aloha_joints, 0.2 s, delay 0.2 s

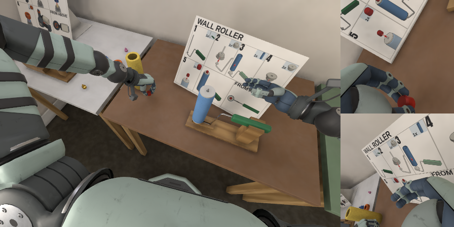R joints 155 75 12 130 -3 -11 25, 447 -147 254, 2 100 4, 87 0 -50, 46, tips 13 10 105, 20 69 105, 6 69 106, -8 34 55. L joints 133 37 16 115 5 3 -63, 493 204 58, 0 1 -100, -79 61 0, 12, tips 13 -27 104, 20 -51 105, 6 -52 105, -8 -34 51. Torso joints 681. Base. Head 13 61. Camera 118 15 597, 47 11 -87, 23 -97 0
[2.326, 0.654, 0.273, 2.015, 0.088, 0.058, -1.095, 0.15, 0.013, -0.027, 0.104, 0.020, -0.051, 0.105, 0.006, -0.052, 0.105, -0.008, -0.034, 0.051, 2.712, 1.313, 0.206, 2.267, -0.060, -0.199, 0.433, 0.57, 0.013, 0.010, 0.105, 0.020, 0.069, 0.105, 0.006, 0.069, 0.106, -0.008, 0.034, 0.055, 0.681, 0.000, 0.000, 0.000, 0.234, 1.062]

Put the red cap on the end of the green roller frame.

[2.550, 0.564, 0.383, 2.101, 0.235, -0.049, -0.905, 0.00, 0.014, -0.043, 0.099, 0.019, -0.042, 0.102, 0.005, -0.043, 0.102, -0.008, -0.034, 0.049, 2.710, 1.311, 0.207, 2.266, -0.061, -0.199, 0.433, 0.57, 0.013, 0.010, 0.105, 0.020, 0.069, 0.105, 0.006, 0.068, 0.106, -0.008, 0.034, 0.055, 0.682, 0.000, 0.000, 0.000, 0.233, 1.061]
